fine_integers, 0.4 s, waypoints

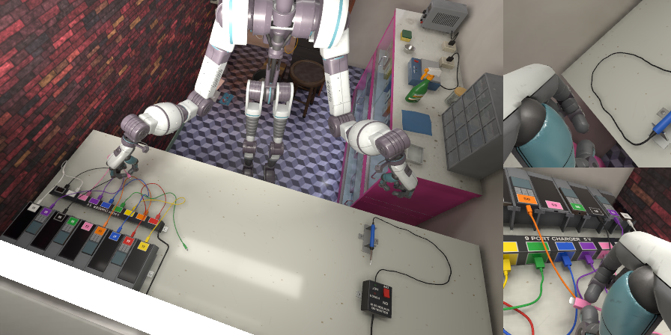R 555 -647 81, 12 2 -99, 55 -83 5, 0, tips 25 44 133, 27 70 136, 9 56 78. L 621 483 201, 0 1 -100, -50 -87 -1, 3, tips 24 -41 133, 27 -75 135, 9 -55 93. Base. Camera 1072 -109 1102, -50 2 -86, -4 100 5
55503,-64665,8091,29862,9063,1883,0,2454,4381,13278,2729,7048,13573,894,5573,7837,62083,48293,20127,-30245,8081,50,277,2432,-4147,13288,2681,-7459,13536,884,-5469,9281,0,0,0

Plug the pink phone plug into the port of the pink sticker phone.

64234,-69545,8812,31023,-603,1571,0,2539,5437,12827,2901,5893,12946,895,5546,7863,62090,48306,20064,-30260,8087,52,264,2434,-4195,13363,2662,-7478,13590,883,-5467,9357,5,1,2
